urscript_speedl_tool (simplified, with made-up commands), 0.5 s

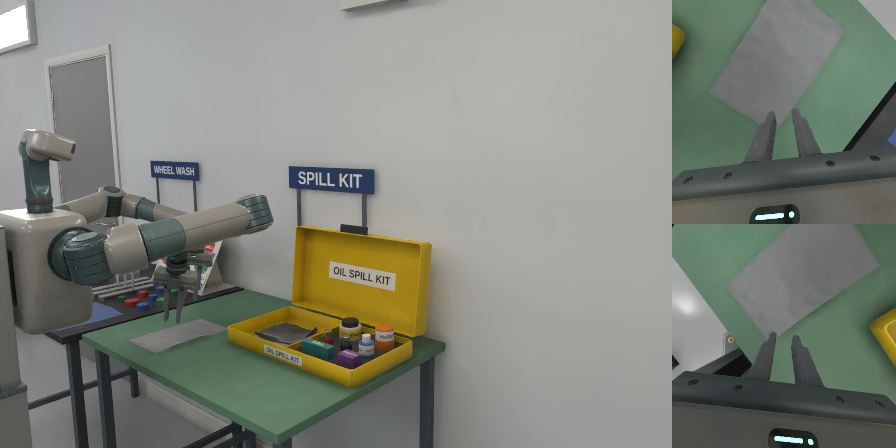R -546 587 1753, -17 98 13, 98 17 7, 26. L -549 586 1992, -14 98 -15, -99 -14 -3, 28. Base. Camera 697, 0 16 99, 100 1 0

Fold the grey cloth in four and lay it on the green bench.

right: speedl(in_tool([0.044, 0.037, 0.030, 0.00, 0.02, -0.51]), a=5)
right: rq_move(189)
left: speedl(in_tool([0.017, 0.053, 0.039, 0.25, 0.22, -0.48]), a=5)
left: rq_move(184)
set_base([0.000, 0.000, 0.000])
